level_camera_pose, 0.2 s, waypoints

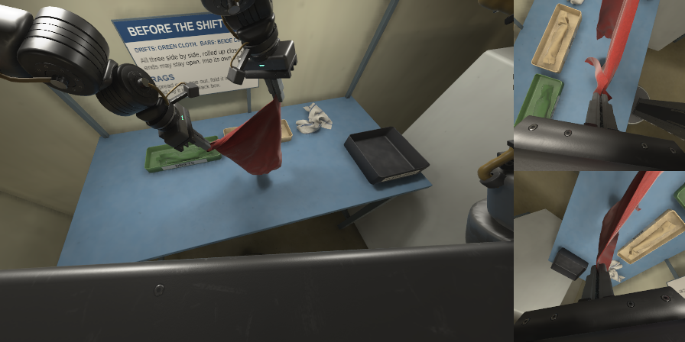R 56 268 402, 36 93 13, -85 26 46, 2. L -148 370 327, 41 89 18, 34 4 -94, 2. Base. Head -3 57. Camera 671, 0 84 54, 100 0 0
R514567350536593513415526546002 L463593332541589518534504406002 B500500500 E500500

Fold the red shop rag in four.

R511564352538586532408531526005 L465596333544588521536504407000 E497500
